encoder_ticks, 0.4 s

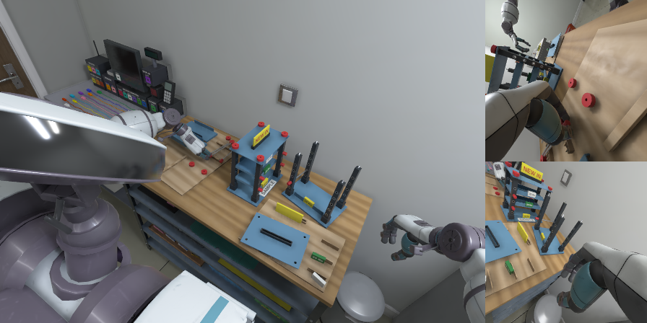R joints 127 88 -116 109 94 -46 -9, 610 -488 197, 0 1 -100, 89 46 1, 33, tips 22 31 154, 33 84 155, 9 84 154. L joints 71 55 -60 76 114 -59 -115, 787 353 31, 51 -14 -85, 27 96 0, 3, tips 21 -42 154, 24 -75 156, 9 -54 92. Torso joints 512. Base. Camera 16 -265 890, 66 34 -67, 50 -86 5
3496,3051,728,3294,3117,1524,1947,33,22,31,154,33,84,155,9,84,154,2852,2670,1360,2909,3347,1380,739,3,21,-42,154,24,-75,156,9,-54,92,512,0,0,2048

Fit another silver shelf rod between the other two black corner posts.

3496,3051,728,3294,3117,1524,1947,33,21,31,154,33,84,155,9,85,154,2853,2671,1361,2912,3347,1379,742,0,23,-55,149,26,-62,152,9,-54,88,512,0,0,2048
